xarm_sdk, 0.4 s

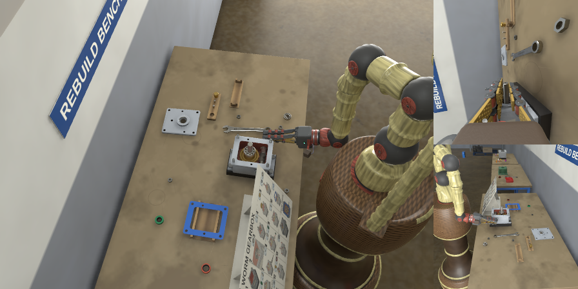R 466 -9 85, 90 38 -22, -21 -7 -98, 14. Base. Camera 112 830 1465, 32 -43 -85, -84 -55 -4
arm.set_servo_cartesian([465.7, -9.2, 85.1, -102.8, 0.7, -67.2])
arm.set_gripper_position(89)
base.move(0.0, 0.0, 0.0)

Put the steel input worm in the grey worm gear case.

arm.set_servo_cartesian([463.2, -3.9, 86.4, -102.5, 1.4, -67.1])
arm.set_gripper_position(0)
base.move(0.0, -0.2, 0.0)
